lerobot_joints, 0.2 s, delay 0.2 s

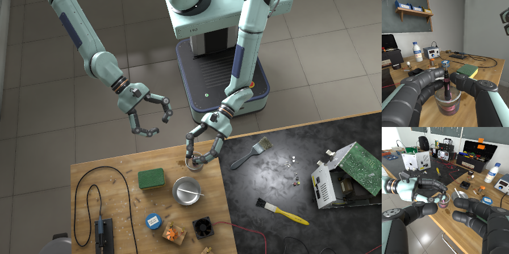R joints 87 45 72 113 -17 20 17, 630 -393 185, 70 49 -53, 57 -82 0, 30, tips 0 -27 158, 15 26 160, -15 25 160. L joints -40 78 -19 85 143 60 -95, 730 -307 91, 63 -75 -19, -77 -64 -2, 11, tips 0 21 176, 15 -11 178, -15 -15 178. Torso joints 481. Camera 1094 -330 1180, -40 3 -91, 24 97 -7
{"right_j1.pos": 86.9, "right_j2.pos": 45.1, "right_j3.pos": 71.8, "right_j4.pos": 112.9, "right_j5.pos": -17.3, "right_j6.pos": 19.8, "right_j7.pos": 17.2, "right_grip.pos": 20, "right_thumb_x.pos": 0.0, "right_thumb_y.pos": -26.9, "right_thumb_z.pos": 158.4, "right_index_x.pos": 15.2, "right_index_y.pos": 25.5, "right_index_z.pos": 159.8, "right_middle_x.pos": -15.2, "right_middle_y.pos": 25.5, "right_middle_z.pos": 160.0, "left_j1.pos": -39.9, "left_j2.pos": 78.3, "left_j3.pos": -19.1, "left_j4.pos": 84.6, "left_j5.pos": 142.8, "left_j6.pos": 60.4, "left_j7.pos": -94.9, "left_grip.pos": 7, "left_thumb_x.pos": 0.0, "left_thumb_y.pos": 21.0, "left_thumb_z.pos": 176.3, "left_index_x.pos": 15.2, "left_index_y.pos": -10.8, "left_index_z.pos": 177.8, "left_middle_x.pos": -15.2, "left_middle_y.pos": -14.8, "left_middle_z.pos": 178.3, "t1.pos": 481.2}

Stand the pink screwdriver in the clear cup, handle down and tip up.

{"right_j1.pos": 86.9, "right_j2.pos": 45.1, "right_j3.pos": 71.8, "right_j4.pos": 112.9, "right_j5.pos": -17.3, "right_j6.pos": 19.8, "right_j7.pos": 17.2, "right_grip.pos": 20, "right_thumb_x.pos": 0.0, "right_thumb_y.pos": -27.2, "right_thumb_z.pos": 158.5, "right_index_x.pos": 15.2, "right_index_y.pos": 25.6, "right_index_z.pos": 159.7, "right_middle_x.pos": -15.2, "right_middle_y.pos": 25.6, "right_middle_z.pos": 159.9, "left_j1.pos": -39.9, "left_j2.pos": 78.3, "left_j3.pos": -19.1, "left_j4.pos": 84.6, "left_j5.pos": 142.8, "left_j6.pos": 60.4, "left_j7.pos": -94.9, "left_grip.pos": 22, "left_thumb_x.pos": 0.0, "left_thumb_y.pos": 30.8, "left_thumb_z.pos": 176.1, "left_index_x.pos": 15.2, "left_index_y.pos": -24.8, "left_index_z.pos": 177.5, "left_middle_x.pos": -15.2, "left_middle_y.pos": -26.3, "left_middle_z.pos": 177.9, "t1.pos": 481.2}
